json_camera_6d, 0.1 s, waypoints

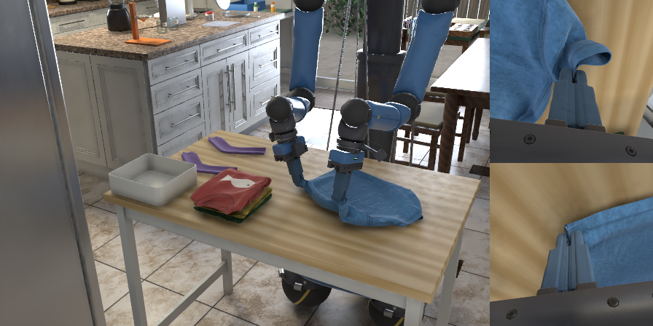R 162 47 1549, 27 93 23, 77 -36 52, 3. L 253 85 1356, -15 96 23, -69 7 -72, 3. Base. Camera 1505, -3 -91 -41
{"right": {"position": [0.162, 0.047, 1.549], "rotation": [-0.572, -0.038, 0.820, 0.773, -0.358, 0.523], "gripper": 0.003}, "left": {"position": [0.253, 0.085, 1.356], "rotation": [0.705, 0.268, -0.657, -0.694, 0.068, -0.717], "gripper": 0.003}, "base": [0.000, 0.000, 0.000]}

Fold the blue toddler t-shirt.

{"right": {"position": [0.168, 0.045, 1.551], "rotation": [-0.590, -0.088, 0.803, 0.787, -0.287, 0.546], "gripper": 0.000}, "left": {"position": [0.265, 0.067, 1.363], "rotation": [0.723, 0.260, -0.641, -0.672, 0.047, -0.739], "gripper": 0.005}, "base": [0.001, 0.000, 0.000]}
